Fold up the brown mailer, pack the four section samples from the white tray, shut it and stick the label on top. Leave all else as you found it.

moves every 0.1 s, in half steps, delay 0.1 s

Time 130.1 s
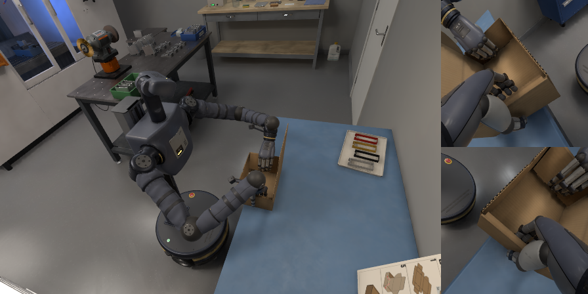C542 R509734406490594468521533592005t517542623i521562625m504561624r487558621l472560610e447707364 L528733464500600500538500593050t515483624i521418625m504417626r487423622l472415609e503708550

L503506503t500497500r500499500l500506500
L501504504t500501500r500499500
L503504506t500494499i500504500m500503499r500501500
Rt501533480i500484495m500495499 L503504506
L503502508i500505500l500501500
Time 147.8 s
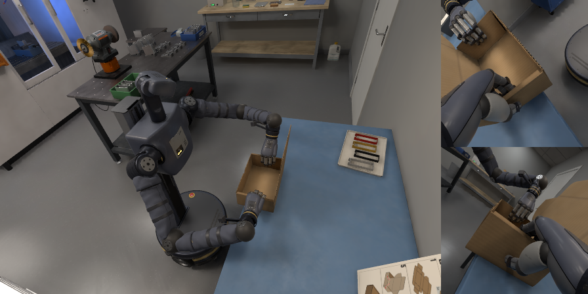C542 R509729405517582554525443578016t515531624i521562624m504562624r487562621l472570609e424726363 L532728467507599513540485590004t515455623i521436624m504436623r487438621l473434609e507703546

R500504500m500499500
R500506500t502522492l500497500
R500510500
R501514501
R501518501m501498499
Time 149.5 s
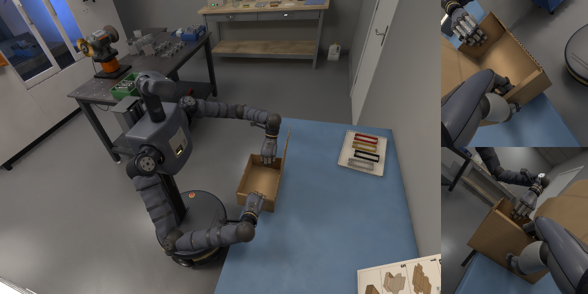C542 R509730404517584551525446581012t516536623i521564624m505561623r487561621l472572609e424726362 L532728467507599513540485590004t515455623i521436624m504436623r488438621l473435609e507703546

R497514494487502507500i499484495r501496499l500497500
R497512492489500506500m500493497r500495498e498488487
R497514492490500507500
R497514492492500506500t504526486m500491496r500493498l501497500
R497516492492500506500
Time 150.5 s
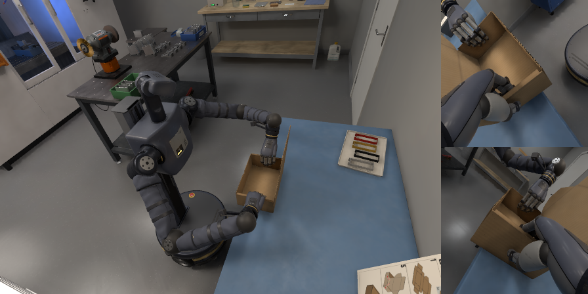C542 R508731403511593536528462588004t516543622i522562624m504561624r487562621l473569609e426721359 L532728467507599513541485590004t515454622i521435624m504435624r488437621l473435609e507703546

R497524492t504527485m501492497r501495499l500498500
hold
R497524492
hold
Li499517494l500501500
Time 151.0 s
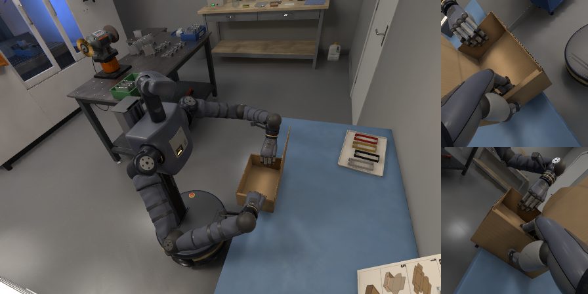C542 R508731403512593536528462588004t516543621i522562624m504562624r487562622l472568609e426721359 L532728467507599513541485590004t515454622i521435624m504435624r487437621l473435609e507703546

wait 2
R499526496507500501500t503521489i498485495m500493497
R500526497513500498500t502517492i498488496m500494498r500496498
R501528501514502497500t502515493i499489497m500495498r500496499
R503528503513502498500t501514495i500491498m500496499l500499500
R503530503511500500500t501513495m500497499r501498499 L504506501
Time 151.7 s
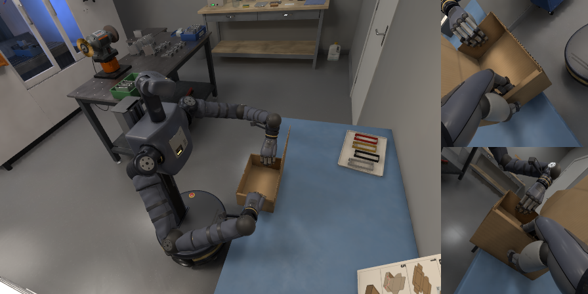C542 R508731403514590542527456585006t516540622i521562624m504560624r487561622l472569609e425723360 L532728467507599513541485590004t515454623i521435624m504435623r487437621l473435609e507703546

R501534504511500500500t501512495i499492498m500498499r501497499
R503538506t501512496l500499500
R503540506508502500500t501511496i499492498r500498500
R503542506t501511497
R503544506507500501500m500499500l500498500
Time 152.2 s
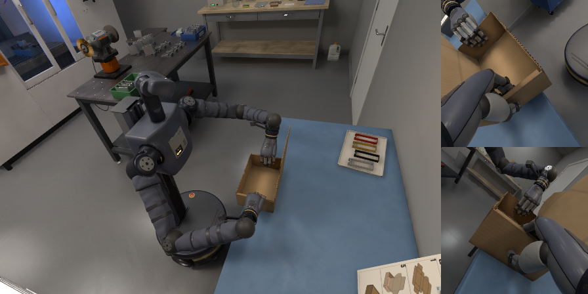C542 R508731403516588545526452584008t516540621i520564624m504560624r488560622l472571609e424724361 L532728467507599513541485590004t515454623i521435624m504435623r487437621l473435609e507703545

Rt501510498l501498500
Rr500497499
Rl501498500
Rl500498500
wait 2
R503532506t500505499i500495500m500499500r500499500l500499500
R503522506t500501500i500499500m500500501r501500500l501500500
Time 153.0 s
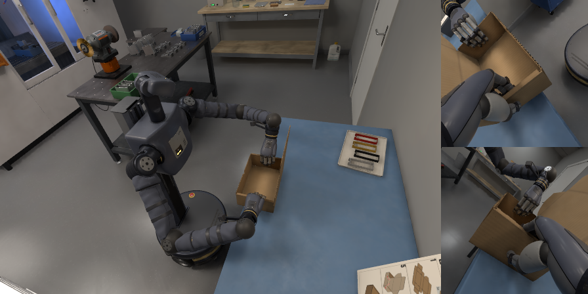C542 R508731403516588546526452584009t516539621i520565624m504560624r487560622l472572609e424724361 L532728467507599513541485590004t515454623i521435624m504435623r487437621l473435609e507703546

R503514503t500499500i500501500m500502500r500502500l500501500
R503506503t500498500i500502499m500503499r500503500l500503500
R503502503t500497500i500503499m500504499r500504500l500504500
R501500504503500500500i500502500r500503500
R501498504500500500500t500498500
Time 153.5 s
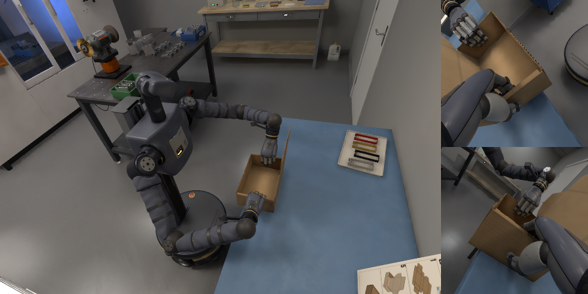C542 R509731404515587547526451583017t516535622i521570624m504565624r488565622l472577609e424725361 L532728467506599514541485590004t515454623i521435624m504436623r487437621l473435609e507703546

R503496506i500499500l500499500
R504496507497500500500i500496500l500497500
R504492507492500503500l500496500
R506478508476504507500
R507462510459506513500t500504499
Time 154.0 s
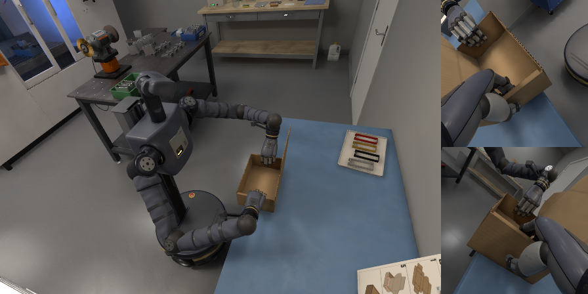C542 R510728405513591539529459587020t516531622i521566624m504565624r488565622l472573609e427721360 L532728467507599514541485590004t515455623i521436624m504436623r487438621l473435609e507703546

R509450511454506516500
R509446508458506515500t500505499
R504448499475504509500t501506499
R497456489492502503500
R491476477t501505499
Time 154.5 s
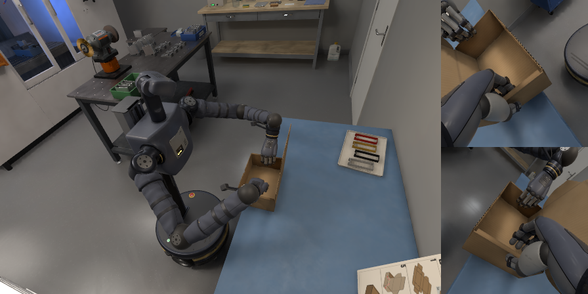C542 R510715405504599510535489593015t516536622i521566624m504565624r488565622l472573609e437708357 L532728467507599514541485590004t515455623i521436624m504436623r487438620l473435609e507703546

R491492472t499495501i500501501m500504501r500506500
R494500480t499490502i500502501
Rt499489503i500503501m500504501r500504500
R500502500t499492501
Rt500495501
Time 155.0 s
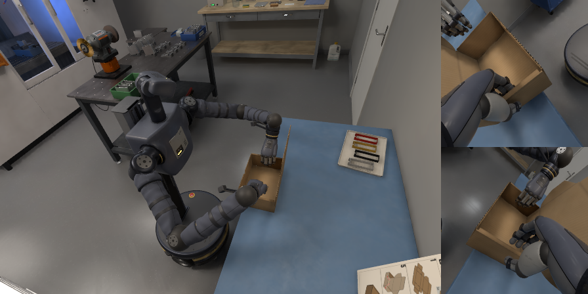C542 R509714401504599510535489593028t515527624i521569625m504569625r488570622l472573609e436707356 L532728467507599514541485590004t515455623i521436624m504436623r487438620l473435609e507703546

hold
hold
R501502499
hold
hold
R501500499
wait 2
R506508497500498500500
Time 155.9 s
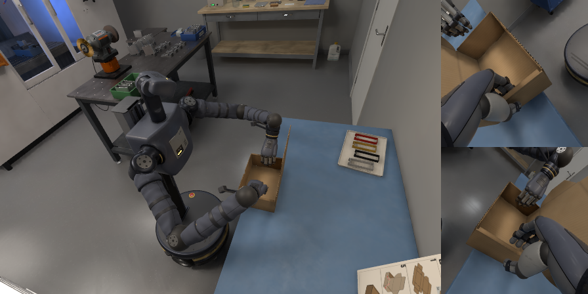C542 R509714400504599510535489593031t515524624i521569626m504570625r488570622l472573609e436707356 L532728467507599514541485590004t515455623i521436624m504436623r487438620l473435609e507703546

R510516493500496500500
R507516493
R503514497
R500512500
R500514497i500501500
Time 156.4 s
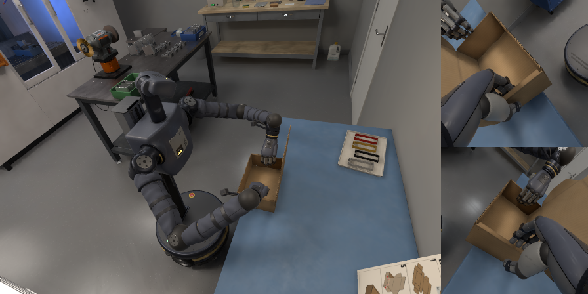C542 R510717400504599511533489594031t515524624i521569625m504569624r488570622l472573609e436708356 L532728467507599514541485590004t515455623i521436624m504436623r487438621l473435609e507703546

R500518497
Rm500501502
R500518497i501501500
hold
Rm500502503
hold
Rm500503503
R500522497m499503504
R500526497i499500500
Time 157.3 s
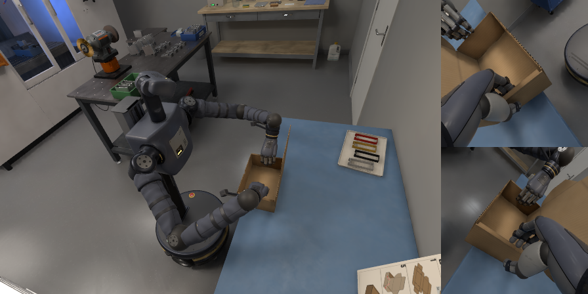C542 R510717400505599511533487593031t515524624i522570625m504569624r488570622l472573609e435708356 L532728467507599514541485590004t515455623i521436624m504436623r487438621l473435609e507703546

R500530497m499504504
R500534494
R500534494m500506505
Ri500499500
Rm500506505
Rm500507505
L503502497
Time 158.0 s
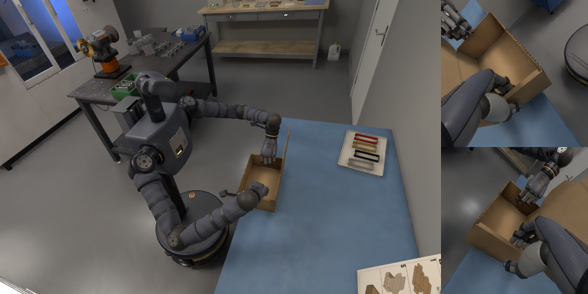C542 R510717400507599512533486593031t515524624i521570625m504568624r488570622l472573609e435709356 L532728467507599514541485590004t515455623i521436624m504436623r487438621l473435609e507703546

Rm499508506
L504504499500500500500
hold
Rm500509506 L503502497
Ri501499500
Rm500510506
hold
Lt502473485i500515495l500499500
R500532497m499511506 Lt501486494i500508498m500502499r500502499
R500528497 Lt500501500i499500500m500499500r500499500l500499500
R500524497i499499500m499511506 Lt500501500i500498500m500498500r500498500l500499500
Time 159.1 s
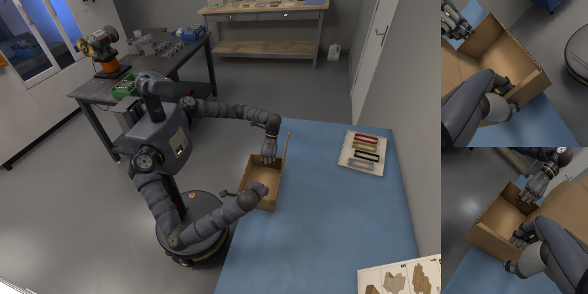C542 R510717400507599512533486593031t515524624i522570625m504569625r488570622l472573609e435709356 L532728467507599513540485590005t515456623i521435624m504436623r487438620l473435609e507703546

R501520499 Lt500502499i500497500m500497500r500497500l500497500
R501518499 Lt500502499i500496500m500496500r500496500l500496500
R501516499 Lt500513500i500492501m500493501r500493501l500493500
R499504499i500499500m500495498 L500486497493498504500t500518501i500492501m500495501r500496501l500496500
R499502499m501491496 L497462494480496509500i500495501m500498501r500497501
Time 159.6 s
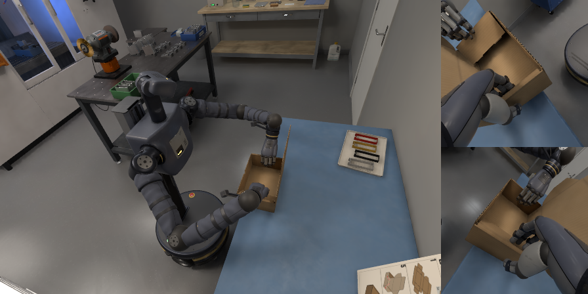C542 R510718399504599511533488594036t515524624i521570626m503579630r488570622l472573609e435709356 L533728467506599513541485590021t515464623i521428625m504429624r487431621l473429609e507703546

L497442492479496510500t500508501i500500501m500502501
Rm500495497 L497426489486498506500i500504501l499500500
Rm500497498 L490438470492498503500i500505500
Rm500497498 L481466448
L482490452
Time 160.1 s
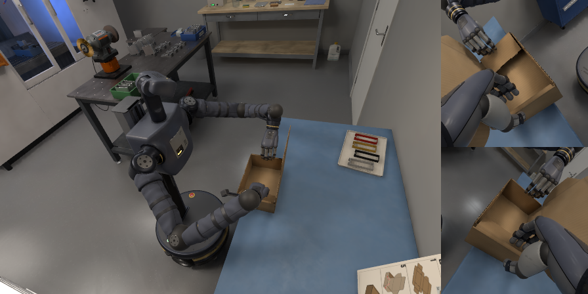C542 R510718399504599510534489594032t515524624i521569626m504571626r488570622l472573609e436708356 L530713461500600499538501592031t515476624i521429626m504430625r487430622l472428609e509700542

Rm500498499 L493500476
hold
Ri501501500 L501500501500500500500
hold
Lt506498501i501495501m500498501
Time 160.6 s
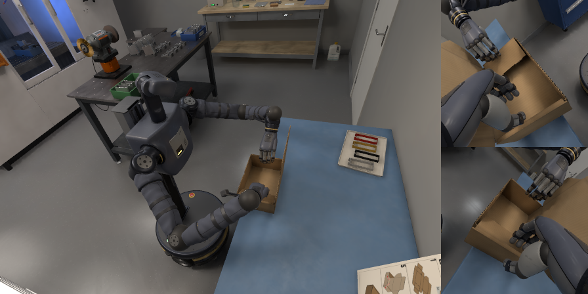C542 R510718399504599510534489594031t515524624i521570626m504570624r488570622l472573609e436708356 L529712457500600500538500592031t515476624i521430625m504430625r487430622l472428609e510700540

Lt531483497i502473499m500488503r500493501l500498500
Ri499500500 Lt549463483i504447488m500454501r499476502l496488499
Rm500499501 Lt545445466i505440476m500435489r497447492l492474495
Lt517439456i504458477m500439479r495437477l490459483
Lt493453464r497457480l492463478
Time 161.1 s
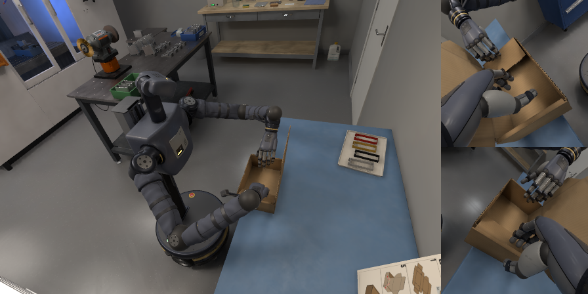C542 R510718399504599510534489594032t515524624i521570626m504570625r488570622l472573609e436708356 L529712457500600500538500592045t570433602i525372611m504375623r485391621l467409607e510700540

Lt485474480i501491491l496477483
Rm501499500 Lt490492495i500494494m501491491r499492492
Lt494497500m501493493r499494494l499497496
L494510489503500500500t497499501
L487526473504498499500m500498498r500498498
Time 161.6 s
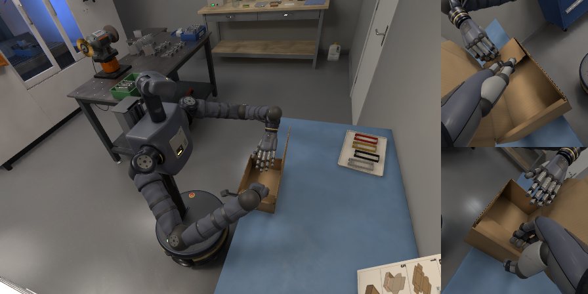C542 R510718399504599510534489594031t515524624i521570626m504569625r488570622l472573609e436708356 L529712456500600500538500592030t557397575i527356597m505348603r482356598l460378586e510700539

Rm500500501 L481540459507494496500t500499499
L477548452510494496500t502500499
L475550451508496497500
L478552454506496497500t500500499
Rm499500500 L482554455t501500500
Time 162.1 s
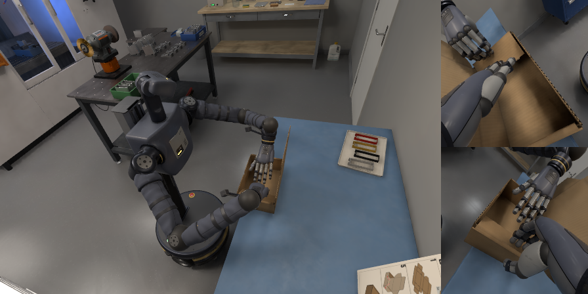C542 R510718399504599510534489594032t515524624i521570626m504570626r488570622l472573609e435708356 L523724445503600507534492594030t557397574i526356597m505347602r482355597l460378585e509705531

L485556458t499499500
L487552462500500500500
L488544466
L488528472t499500500m500501501
L488512475
